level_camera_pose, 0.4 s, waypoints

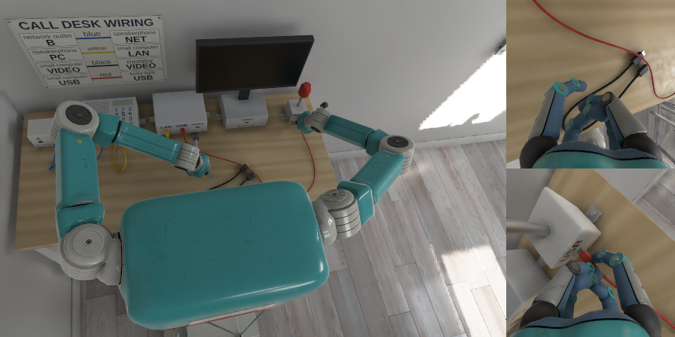R 363 1159 792, -9 86 51, 11 51 -85, 0, tips 0 13 105, 11 0 122, 0 -15 78, -10 0 122. L -5 1103 531, 26 93 28, 63 -38 68, 0, tips 0 -13 105, 17 0 123, 0 15 78, -16 0 123. Base. Camera 1196, 13 89 44, 99 -15 0
R591790448491586551511551415000t500500500i500500500m500500500r500500500 L499776383526593528563462568000t500500500i500500500m500500500r500500500 B500500500

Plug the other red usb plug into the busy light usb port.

R591790448484586549506551414000t500503496i482500489m500498501r520500487 L499776383526592528563462567000t500497497m500502501 B501500500
